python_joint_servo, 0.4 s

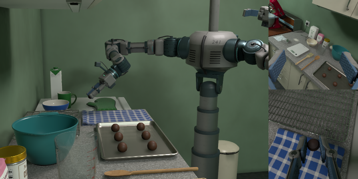R joints 88 68 -99 120 -150 74 90, 552 -385 112, 71 -34 -62, -43 -90 0, 23. L joints 49 63 8 134 -121 78 45, 454 346 485, 99 -15 -7, -13 -97 21, 96. Torso joints 402. Base. Camera 1703 662 463, -81 -55 -21, -57 82 1
right.servo_j([1.540, 1.190, -1.733, 2.089, -2.615, 1.294, 1.578])
right.gripper.move(0.023)
left.servo_j([0.856, 1.093, 0.133, 2.337, -2.120, 1.360, 0.791])
left.gripper.move(0.096)
torso.move(0.402)
base.move(0.000, 0.000, 0.000)

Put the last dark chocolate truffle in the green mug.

right.servo_j([1.591, 1.399, -1.797, 2.121, -2.613, 1.277, 1.581])
right.gripper.move(0.019)
left.servo_j([0.863, 1.094, 0.126, 2.335, -2.120, 1.362, 0.793])
torso.move(0.401)
